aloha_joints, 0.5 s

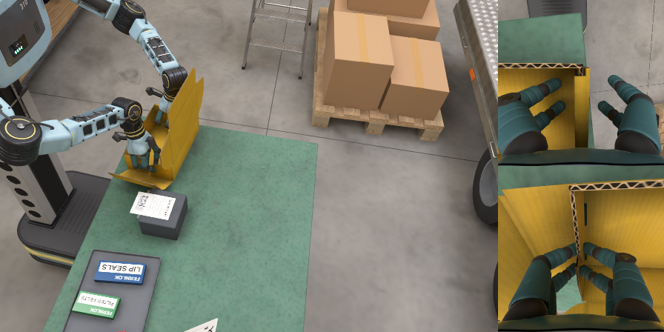R joints 73 31 -99 93 58 -74 -15, 504 -122 51, 24 -11 -97, 8 99 -9, 0, tips 19 -5 128, 19 8 127, -19 3 124, -19 -10 130. L joints 54 20 -71 68 64 -94 -49, 471 123 14, -23 6 -97, 5 100 4, 63, tips 19 46 133, 19 -33 121, -19 -30 120, -19 33 120. Torso joints 799. Base. Camera 945 -889 1135, -10 62 -78, 97 23 6
[0.936, 0.343, -1.232, 1.179, 1.109, -1.638, -0.850, 0.56, 0.019, 0.046, 0.133, 0.019, -0.033, 0.121, -0.019, -0.030, 0.120, -0.019, 0.033, 0.120, 1.277, 0.535, -1.736, 1.624, 1.015, -1.288, -0.267, 0.00, 0.019, -0.005, 0.128, 0.019, 0.008, 0.127, -0.019, 0.003, 0.124, -0.019, -0.010, 0.130, 0.799, 0.000, 0.000, 0.000]

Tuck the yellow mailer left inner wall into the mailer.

[0.951, 0.353, -1.221, 1.212, 1.122, -1.675, -0.835, 0.64, 0.019, 0.043, 0.131, 0.019, -0.044, 0.131, -0.019, -0.050, 0.133, -0.019, 0.044, 0.131, 1.272, 0.530, -1.738, 1.610, 1.016, -1.280, -0.273, 0.00, 0.019, 0.011, 0.118, 0.019, -0.007, 0.119, -0.019, -0.010, 0.117, -0.019, 0.005, 0.122, 0.798, 0.000, 0.000, 0.000]
